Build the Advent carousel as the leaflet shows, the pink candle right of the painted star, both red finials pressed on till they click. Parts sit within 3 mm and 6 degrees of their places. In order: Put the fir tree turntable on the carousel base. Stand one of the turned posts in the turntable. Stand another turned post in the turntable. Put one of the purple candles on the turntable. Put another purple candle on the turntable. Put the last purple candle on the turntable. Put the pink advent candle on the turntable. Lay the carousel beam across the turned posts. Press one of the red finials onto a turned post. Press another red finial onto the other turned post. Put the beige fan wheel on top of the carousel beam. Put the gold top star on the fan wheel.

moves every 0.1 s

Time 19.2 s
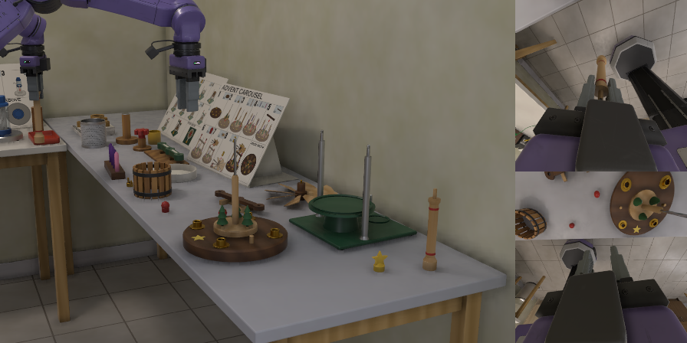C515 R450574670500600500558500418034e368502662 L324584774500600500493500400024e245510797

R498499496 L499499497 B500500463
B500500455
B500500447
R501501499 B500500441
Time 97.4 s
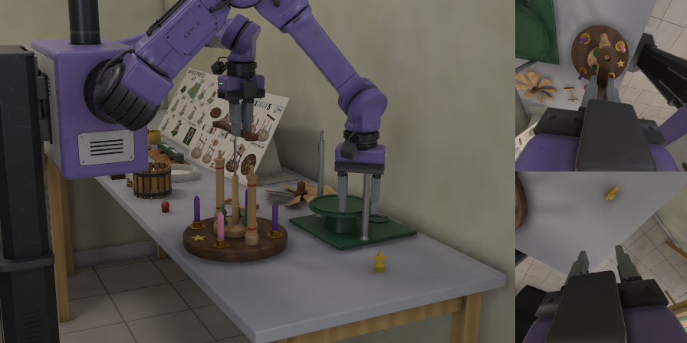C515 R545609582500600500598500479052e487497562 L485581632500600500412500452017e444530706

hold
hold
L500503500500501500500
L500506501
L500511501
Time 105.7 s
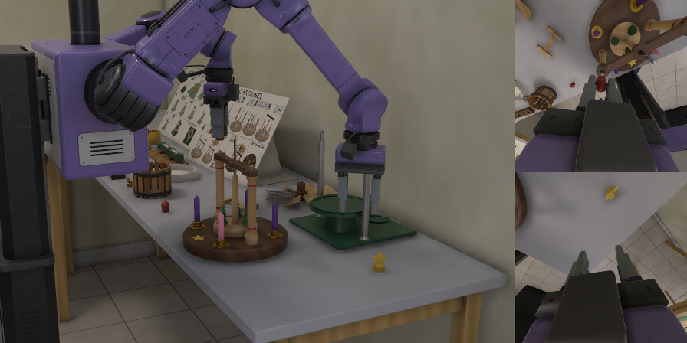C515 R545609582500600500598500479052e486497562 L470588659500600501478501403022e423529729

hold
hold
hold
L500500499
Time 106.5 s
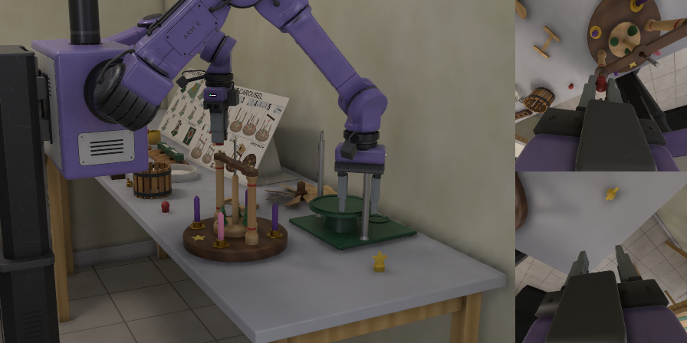C515 R545609582500600500598500479052e486497562 L470591659500600500478500402022e424531729

L499503500
L499506500
L499509500
L500511500
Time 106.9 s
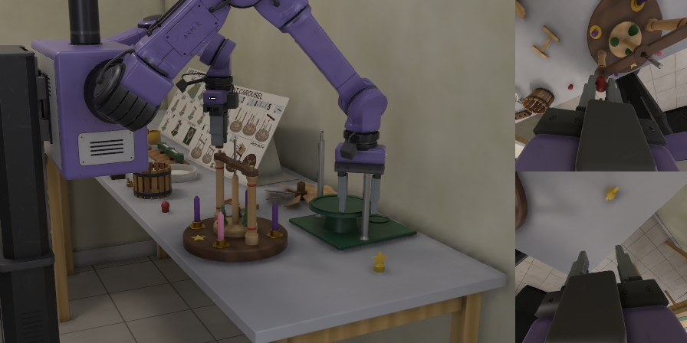C515 R545609582500600500598500479052e486497562 L470593659500600500478500403022e424531729

L500511500
L500510500
L500510500e501509502
L500510500
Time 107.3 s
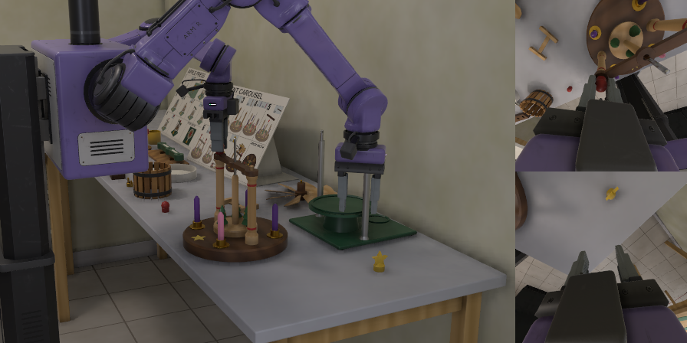C515 R545609582500600500598500479052e486497562 L470596659500600500478500403022e424533729

L499510501
L499512501
L500511501
hold
L500506501
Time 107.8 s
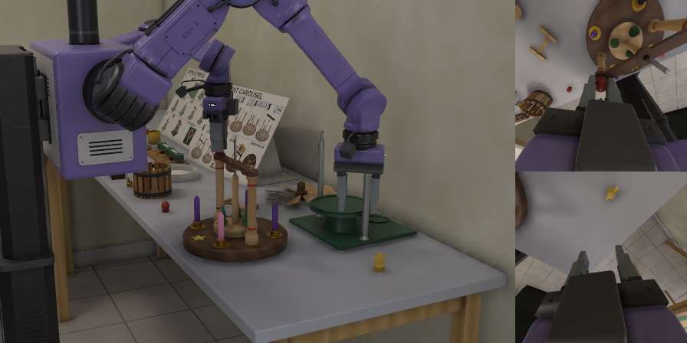C515 R544609582500600500598500479052e487497562 L470596659501600500478501403022e424534729

L500502501
L500499501
L500497501
L499496501
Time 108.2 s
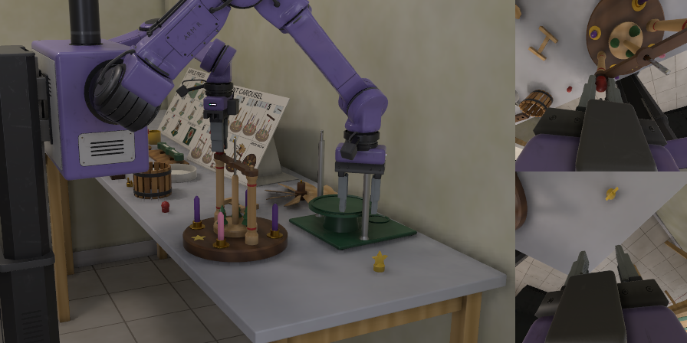C515 R545609582500600500598500479052e486497562 L470596659500600500478500403022e424534729

hold
hold
hold
hold
L500502500
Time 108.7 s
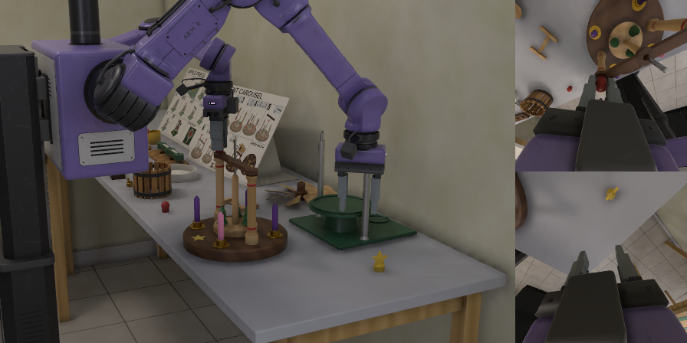C515 R545609582500600500598500479052e486497562 L470595659500600500478500403022e424533729

L500504500
L500504500
hold
hold
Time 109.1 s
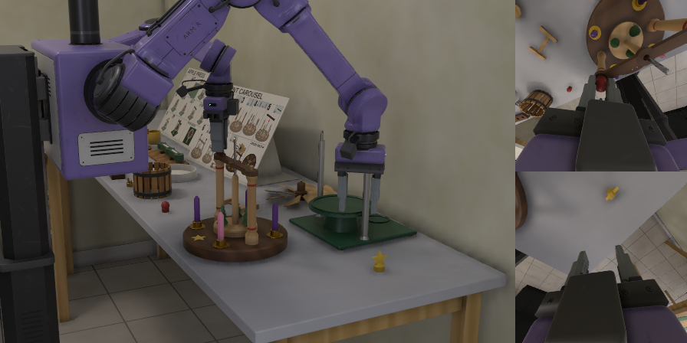C515 R545609582500600500598500479052e486497562 L470596659500600500478500402022e424533729

L499501500500500500526
hold
hold
L500500500
L500494500
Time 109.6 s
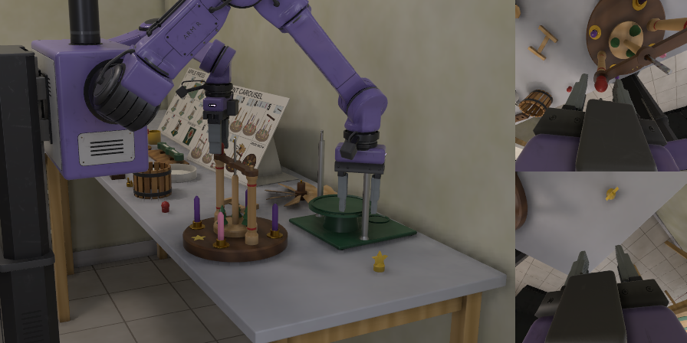C515 R545609582500600500598500479052e486497562 L470596659500600500478500402048e424534729

L500483500e498494500
L497471503500498500500e493487501
L492462509500496501500e486480503
L484472518500493502500e477484510
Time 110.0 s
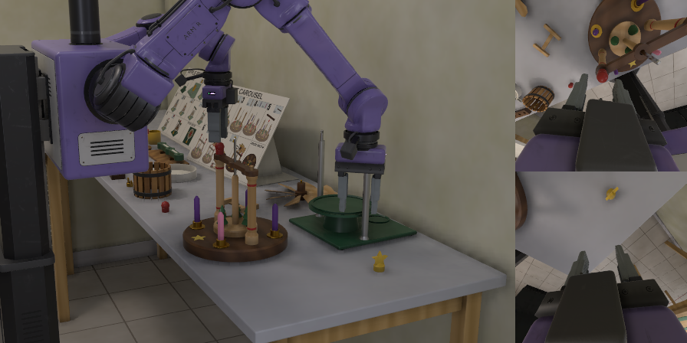C515 R545609582500600500598500479052e486497562 L469588660500600500480500402048e422529730

L474496528500491504500e469498518
L468522536501489505500e464513524
L466536538501488505500e462521524
L467541537501487505500e460524523
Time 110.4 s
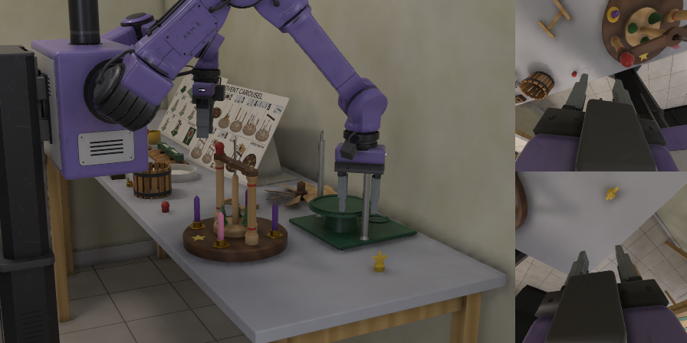C515 R545609582500600500598500479052e487497562 L459591671495600500492500400048e409532737

L467542535500487504500
L467543534500487505500
L467543534500488505500
L468543534500488505500
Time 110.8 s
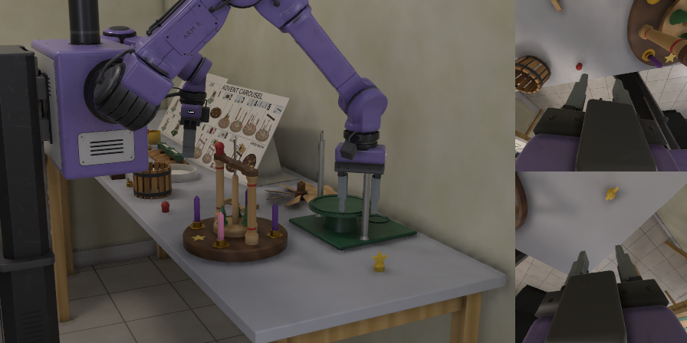C515 R545609582500600500598500479052e487497562 L447607684490599499509499400048e393541743

L468543534500488504500
L469543533500488504500
L470543531500488504500
L476540525500490503500
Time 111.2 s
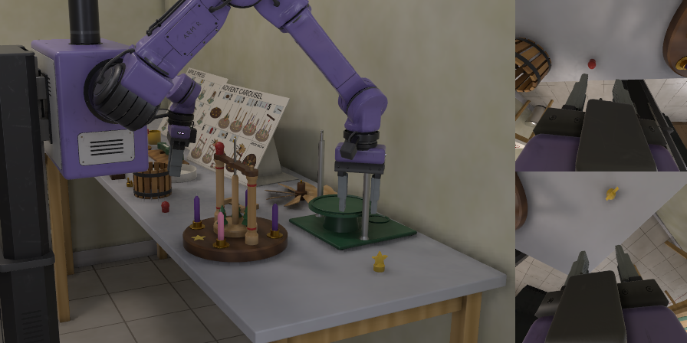C515 R545609582500600500598500479052e487497562 L436622696485599496524499403048e377548744

L484534516500493502500
L493524507e494508499
L497512502e499506499
L500504500
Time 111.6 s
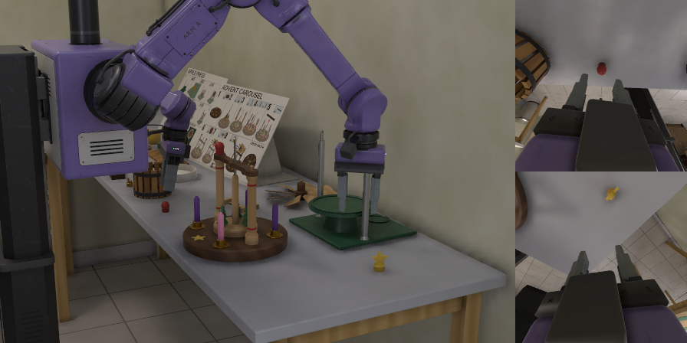C515 R545609582500600500598500479052e486497562 L431632700484598495530500404048e372551744

hold
hold
hold
L499510499
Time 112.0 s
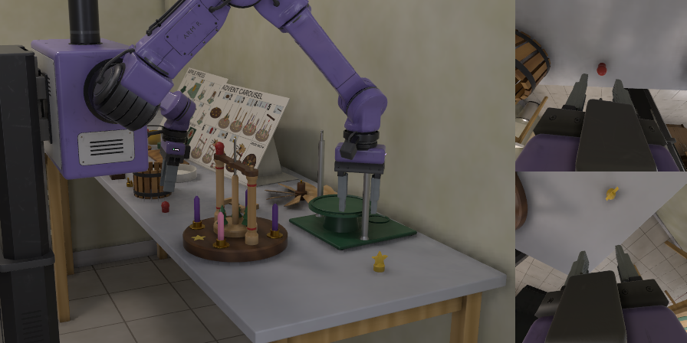C515 R545609582500600500598500479052e487497562 L431633700484599495530500404048e372552744

L498520499
L497528498
L496529498
L496526499
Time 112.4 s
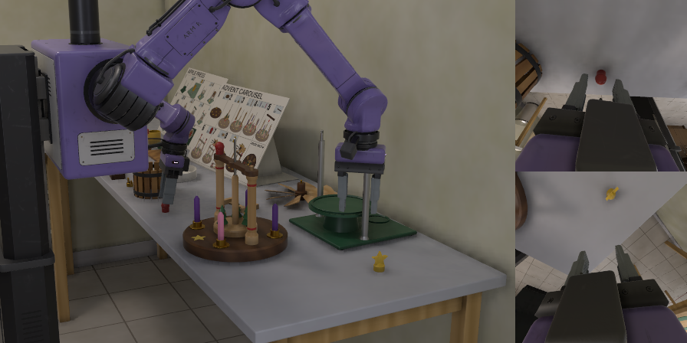C515 R545609582500600500598500479052e487497562 L430642699483598495530500404048e375553744

L496521499
L497512499500500500500
hold
hold
